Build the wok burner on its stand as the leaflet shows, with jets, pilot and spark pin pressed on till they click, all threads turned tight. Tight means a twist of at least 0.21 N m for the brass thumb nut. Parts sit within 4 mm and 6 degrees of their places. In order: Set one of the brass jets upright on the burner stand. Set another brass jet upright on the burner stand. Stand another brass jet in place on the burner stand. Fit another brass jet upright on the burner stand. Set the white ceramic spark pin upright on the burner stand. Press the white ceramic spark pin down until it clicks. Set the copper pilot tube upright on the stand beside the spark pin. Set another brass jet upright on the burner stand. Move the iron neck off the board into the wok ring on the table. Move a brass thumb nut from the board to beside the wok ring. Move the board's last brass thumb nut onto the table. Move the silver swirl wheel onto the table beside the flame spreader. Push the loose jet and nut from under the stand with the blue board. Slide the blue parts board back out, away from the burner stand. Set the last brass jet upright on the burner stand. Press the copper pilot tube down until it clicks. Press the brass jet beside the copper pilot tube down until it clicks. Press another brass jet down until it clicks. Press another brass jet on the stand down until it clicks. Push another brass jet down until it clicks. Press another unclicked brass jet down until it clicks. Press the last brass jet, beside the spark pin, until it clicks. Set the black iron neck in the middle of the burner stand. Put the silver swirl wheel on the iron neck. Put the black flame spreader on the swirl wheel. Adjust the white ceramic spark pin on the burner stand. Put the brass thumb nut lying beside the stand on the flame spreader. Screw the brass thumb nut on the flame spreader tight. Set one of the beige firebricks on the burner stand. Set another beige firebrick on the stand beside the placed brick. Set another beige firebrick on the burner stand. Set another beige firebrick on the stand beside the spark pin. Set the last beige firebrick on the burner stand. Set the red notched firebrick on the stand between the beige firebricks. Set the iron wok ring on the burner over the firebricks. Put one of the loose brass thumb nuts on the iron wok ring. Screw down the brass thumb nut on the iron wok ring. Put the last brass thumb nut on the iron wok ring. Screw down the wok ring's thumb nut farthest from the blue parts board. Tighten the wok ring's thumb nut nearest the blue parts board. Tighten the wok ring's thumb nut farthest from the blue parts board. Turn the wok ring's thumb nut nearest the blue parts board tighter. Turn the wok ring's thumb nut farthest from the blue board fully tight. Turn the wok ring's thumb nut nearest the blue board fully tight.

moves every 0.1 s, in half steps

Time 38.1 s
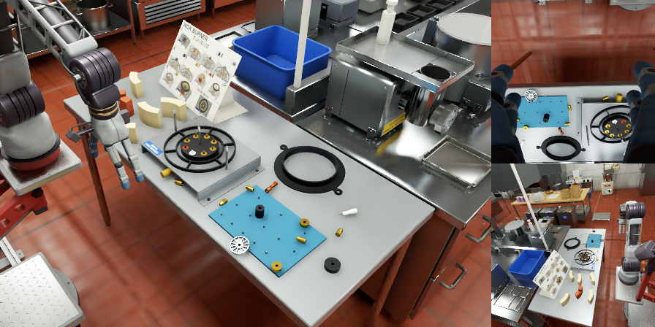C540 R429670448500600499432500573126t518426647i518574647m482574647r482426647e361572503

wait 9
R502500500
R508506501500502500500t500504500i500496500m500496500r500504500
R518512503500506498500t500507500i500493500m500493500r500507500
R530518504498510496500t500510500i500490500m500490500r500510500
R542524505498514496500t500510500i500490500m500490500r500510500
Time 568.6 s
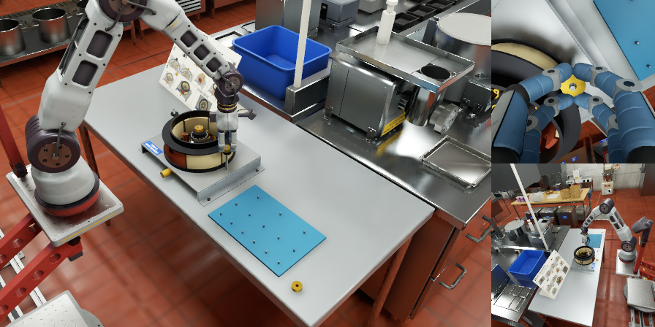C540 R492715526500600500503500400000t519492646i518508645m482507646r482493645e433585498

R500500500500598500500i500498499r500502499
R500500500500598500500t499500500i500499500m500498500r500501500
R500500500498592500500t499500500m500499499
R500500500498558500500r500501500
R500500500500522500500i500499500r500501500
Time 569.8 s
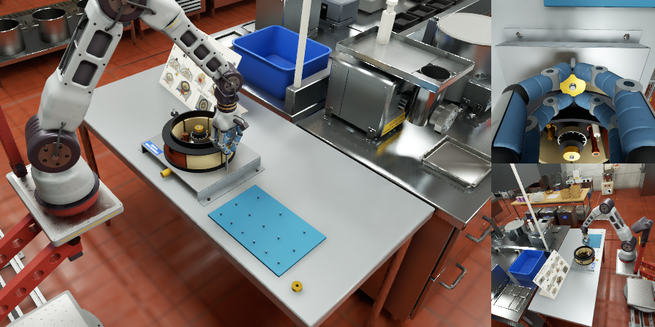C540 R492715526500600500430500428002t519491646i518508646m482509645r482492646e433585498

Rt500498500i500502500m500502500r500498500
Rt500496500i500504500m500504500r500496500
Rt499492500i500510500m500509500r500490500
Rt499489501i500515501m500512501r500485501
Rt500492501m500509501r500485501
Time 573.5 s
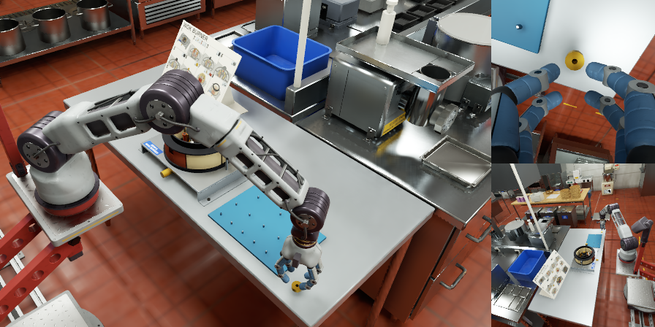C540 R543735416500600500591500458027t518479646i518522647m482521646r482478647e468622443

R500508498500500500500
hold
hold
R502514506
R505530512
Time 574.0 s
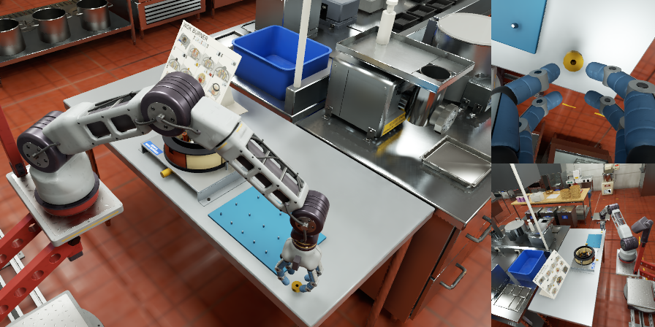C540 R543737416500600500591500458027t518479646i518522647m482521646r482478647e469623443

R507542514
R507546514
R505542510
R502530504
R500516500
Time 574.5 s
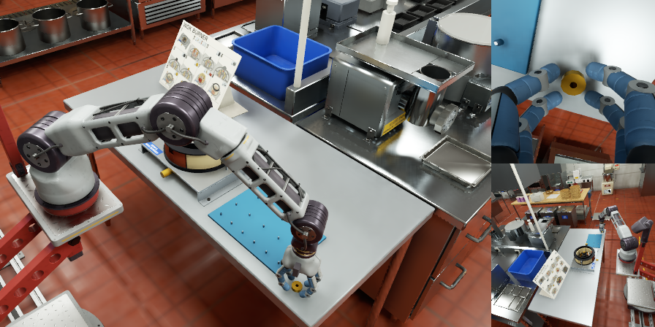C540 R544747419500600500591500458027t518479646i518522647m482521646r482478647e472629443

hold
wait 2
Rt500503500i500496500m500497500r500504500
Rt500506500i500492500m500494500r500507500
Rt500509500i500490500m500490500r500510500
Rt500504500i500494500m500496500r500505500
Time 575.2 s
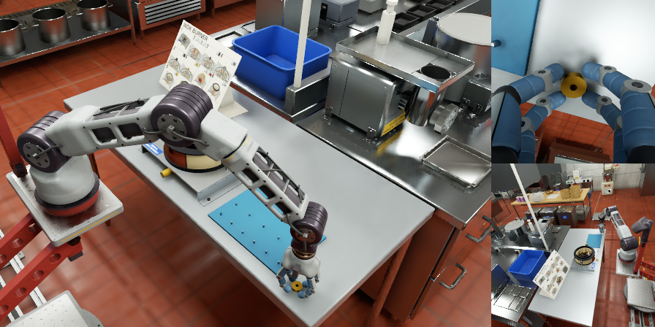C540 R544748419500600500591500458016t518484646i518516647m482516646r482484647e472630443

Rt500504500i500495500m500495500r500505500
Rt500501500i500497499m500498499r500503499
Rt500505498i500492497m500492497r500508497
Rt500509497i500486494m500487495r500514494
Rt500511496i500484493m500485494r500516493
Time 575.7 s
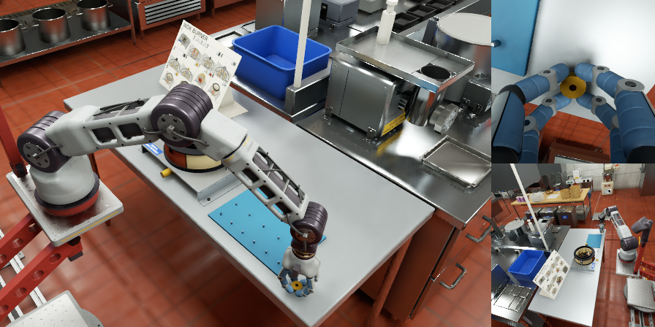C540 R544748419500600500591500458005t518488646i518510646m482511645r482490646e472630443

Rt500509496r500513494
Rt500508497i500488495m500488495r500513495
hold
hold
R500482500i500490495m500490496r500511495
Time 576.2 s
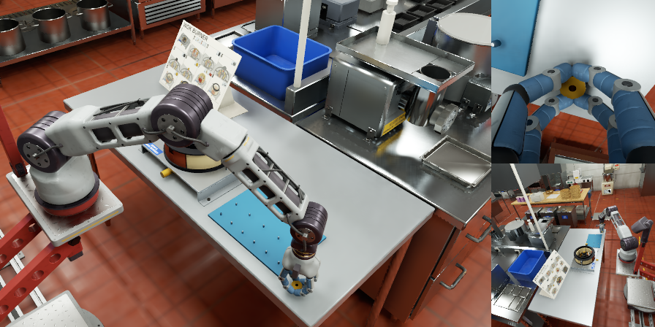C540 R544748419500600500591500458000t519493645i518506645m482506644r482494645e472630443

R496464504500496500500t499504499i500493497m500493498r500508497
R482450527500478498500t499502499i500496498m500495498r500505498
R466446557500458500500t499501500i500497499m500497499r500503499
R452446582500440500500t500501500i500499500m500498500r500502499
R440452594500428500500t499500500i500499500m500499500r500501499
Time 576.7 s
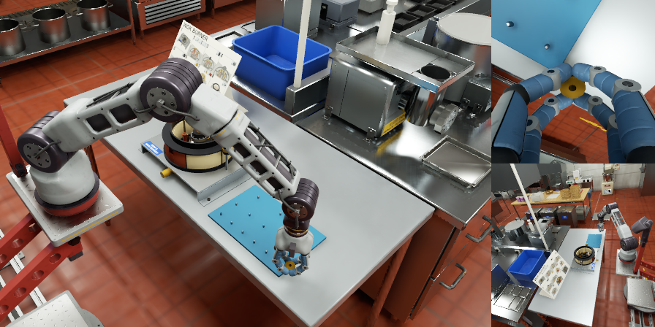C540 R537736430500600500599500485000t519492646i518507645m482507645r482493646e466615450

R435454601500422500500i500500499
R435456603500420502500t500499500i500500499m500500499r500501500
R435456603502420502500i500501500m500501500
R435454603502420502500r500501500
R435454603500422500500r500500499
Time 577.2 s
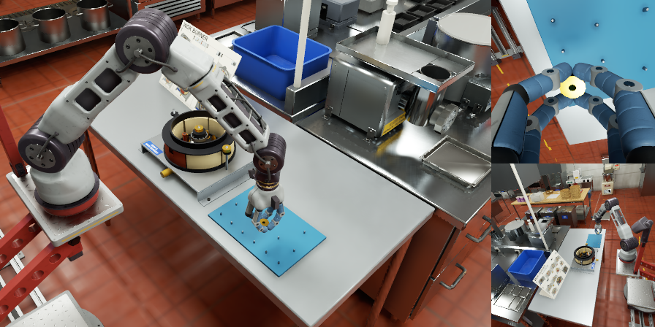C540 R519724457500600500583500555000t519492646i518508645m482508645r482492646e452596465

R435456603500422500500
R435456603502422502500r500499500
R435456603502420502500
R439456607502420500500
R441460608500422500500
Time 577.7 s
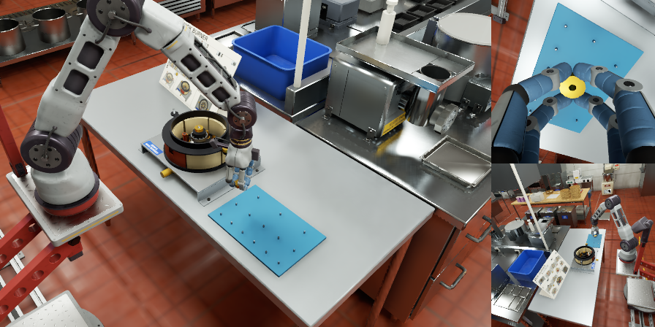C540 R502712485501600500525500597000t519492646i518508646m482508646r482491646e435583479

R439466609500422502500
R435472609502420502500
R431478607502418500500
R429486605502416500500
R427492605500416500500
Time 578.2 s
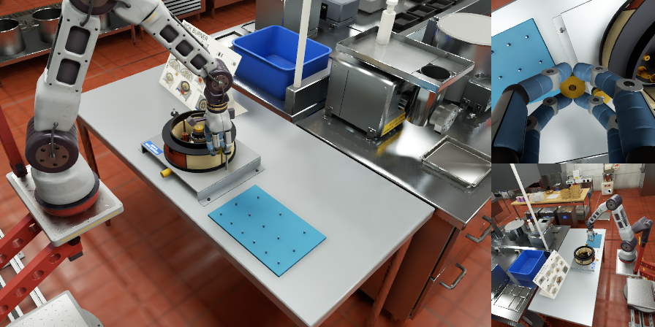C540 R484705513501600500451500587000t519492646i518508646m482508646r482491646e421577489

R425496605500416502500
R425498607502416502500
R429500607502416502500
R431500609502416500500
R431500609502416500500
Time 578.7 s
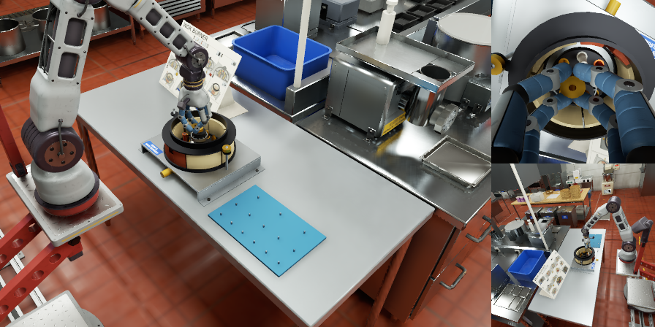C540 R465705542500600500404500527000t519492646i518508646m482508646r482491646e412576500

R429500609502416500500
R429500609502416502500
R431500609502418502500
R433500609502420500500
R439500599502426500500
